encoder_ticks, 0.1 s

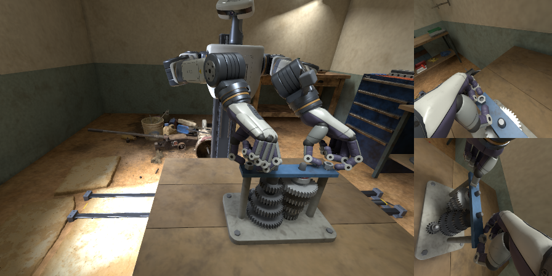R joints 87 10 -75 37 79 -56 -33, 805 -93 158, 25 -20 -95, 62 79 0, 14, tips 18 27 106, 18 67 108, 6 44 74, -10 40 66, -21 39 60. L joints 87 -2 -79 34 38 -84 113, 802 83 156, 37 -15 -92, -37 -93 0, 13, tips 17 -27 107, 17 -66 108, 6 -43 74, -10 -40 66, -22 -39 60. Torso joints 603. Base. Camera 1124 -206 386, -90 6 -43, 5 100 3
3043,2163,1199,2469,2946,1408,1673,14,18,27,106,18,67,108,6,44,74,-10,40,66,-21,39,60,3041,2023,1148,2440,2478,1097,3332,13,17,-27,107,17,-66,108,6,-43,74,-10,-40,66,-22,-39,60,603,0,0,2048

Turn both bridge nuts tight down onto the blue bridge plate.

3043,2163,1199,2469,2946,1408,1673,9,18,31,106,18,62,108,6,44,74,-10,40,66,-21,39,60,3041,2023,1148,2440,2478,1097,3332,8,17,-32,107,17,-61,108,6,-44,74,-10,-40,66,-21,-39,60,603,0,0,2048
